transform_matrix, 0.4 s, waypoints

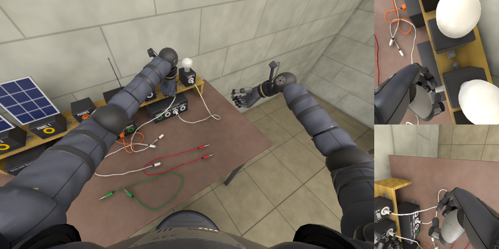R 653 -208 186, 21 94 -25, 27 -30 -91, 7, tips 17 31 106, 18 63 108, 7 44 74, -10 40 66, -21 39 60. L 731 73 171, 63 -34 -70, 47 -55 69, 7, tips 17 -31 107, 18 -63 108, 6 -43 74, -10 -41 65, -22 -40 59. Base. Head 0 53. Camera 125 -1 654, 61 0 -80, 0 -100 0
right matrix: 0.939 0.272 0.211 0.653 -0.124 -0.305 0.944 -0.208 0.321 -0.913 -0.252 0.186; gripper: 0.007; thumb: 0.017 0.031 0.106; index: 0.018 0.063 0.108; middle: 0.007 0.044 0.074; ring: -0.010 0.040 0.066; little: -0.021 0.039 0.060
left matrix: 0.614 0.471 0.633 0.731 0.767 -0.546 -0.338 0.073 0.187 0.693 -0.696 0.171; gripper: 0.007; thumb: 0.017 -0.031 0.107; index: 0.018 -0.063 0.108; middle: 0.006 -0.043 0.074; ring: -0.010 -0.041 0.065; little: -0.022 -0.040 0.059
base: 0.000 0.000 0.000
head: 0.000 0.920

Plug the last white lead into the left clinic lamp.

right matrix: 0.939 0.273 0.209 0.652 -0.123 -0.303 0.945 -0.207 0.322 -0.913 -0.251 0.187; thumb: 0.018 0.031 0.106; index: 0.018 0.062 0.108; middle: 0.007 0.044 0.073
left matrix: 0.792 0.329 0.514 0.677 0.570 -0.698 -0.433 0.059 0.217 0.636 -0.740 0.188; gripper: 0.010; thumb: 0.017 -0.029 0.107; index: 0.018 -0.065 0.108; ring: -0.010 -0.040 0.066; little: -0.021 -0.039 0.059
